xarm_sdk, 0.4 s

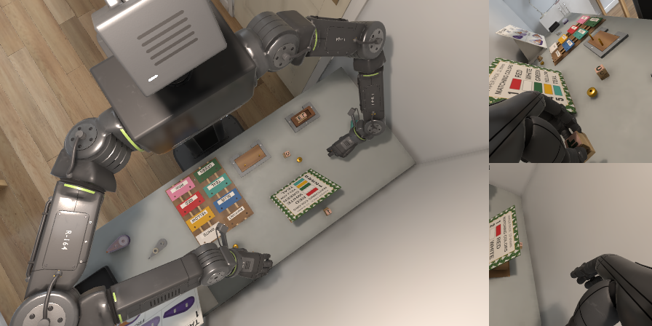R 457 -85 343, 0 0 -100, 72 69 0, 81, tips 13 -10 103, 18 89 104, 3 90 105, -11 90 102, -24 88 86. L 344 386 79, 1 -2 -100, -12 99 -2, 14, tips 13 -25 104, 20 -52 105, 5 -51 105, -8 -34 49, -18 -33 44. Base. Camera 326 -28 1162, -12 8 -99, 55 84 1
right.set_servo_cartesian([456.8, -85.2, 342.8, 180.0, 0.1, 133.9])
right.set_gripper_position(850)
right.move_thumb(12.5, -10.4, 103.3)
right.move_index(17.7, 89.0, 104.3)
right.move_middle(3.3, 89.6, 105.3)
right.move_ring(-10.5, 89.9, 102.2)
right.move_little(-23.7, 87.9, 85.7)
left.set_servo_cartesian([343.8, 385.9, 78.7, -178.9, 0.2, -173.4])
left.set_gripper_position(147)
left.move_thumb(13.0, -25.2, 104.3)
left.move_index(20.0, -52.1, 105.1)
left.move_middle(4.8, -51.4, 105.5)
left.move_ring(-8.2, -33.5, 49.5)
left.move_little(-17.7, -33.4, 44.1)
base.move(0.0, 0.0, 0.0)

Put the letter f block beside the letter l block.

right.set_servo_cartesian([457.2, -85.3, 342.6, 180.0, 0.1, 133.9])
right.move_thumb(12.5, -10.3, 103.3)
right.move_ring(-10.6, 89.9, 102.2)
left.set_servo_cartesian([285.0, 392.7, 87.0, -175.6, -0.2, -204.8])
left.set_gripper_position(1)
left.move_thumb(14.1, -43.1, 98.3)
left.move_index(18.8, -43.6, 102.4)
left.move_middle(4.5, -42.4, 101.5)
left.move_ring(-8.2, -34.1, 48.4)
left.move_little(-17.8, -34.4, 43.3)
base.move(0.1, 0.0, 0.0)
